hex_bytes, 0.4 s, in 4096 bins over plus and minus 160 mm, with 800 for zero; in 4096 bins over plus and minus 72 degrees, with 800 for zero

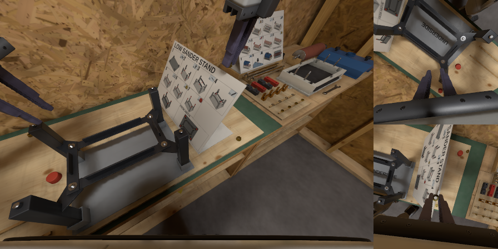R 127 186 401, -10 98 15, 80 -1 60, 16. L -339 220 221, -7 97 23, -27 21 -94, 27. Base. Head 0 50. Camera 505, 0 77 64, 100 0 0

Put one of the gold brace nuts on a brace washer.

7AD51E7AA82C806736ED6800800800800800800CA0800800800800800
